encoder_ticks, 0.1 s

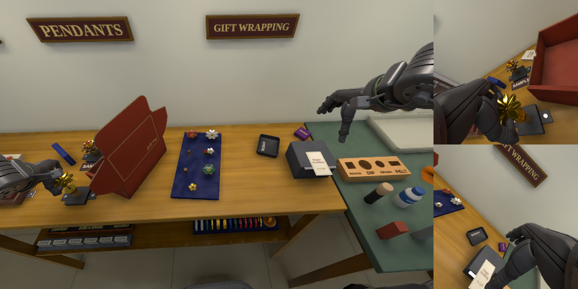R joints 144 84 -130 131 -104 72 -131, 435 -312 257, 0 0 -100, 100 0 0, 81, tips 13 -10 103, 18 89 104, 3 90 105, -11 90 102, -24 88 86. L joints 123 91 -141 124 44 -58 70, 437 407 89, 0 0 -100, -93 -36 0, 26, tips 13 -14 90, 13 -68 91, 5 -37 58, -8 -34 51, -18 -33 47. Torso joints 747. Base. Camera 130 -7 564, 65 -6 -76, -9 -100 0
3690,3004,572,3542,866,2868,556,81,13,-10,103,18,89,104,3,90,105,-11,90,102,-24,88,86,3448,3082,444,3455,2544,1388,2844,26,13,-14,90,13,-68,91,5,-37,58,-8,-34,51,-18,-33,47,747,0,0,2048

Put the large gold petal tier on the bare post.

3690,3005,572,3542,866,2868,556,81,13,-10,103,18,89,104,3,90,105,-11,90,102,-24,88,86,3431,3075,433,3449,2520,1407,2868,23,13,-16,90,13,-66,91,5,-37,58,-8,-35,51,-18,-33,47,747,0,0,2048
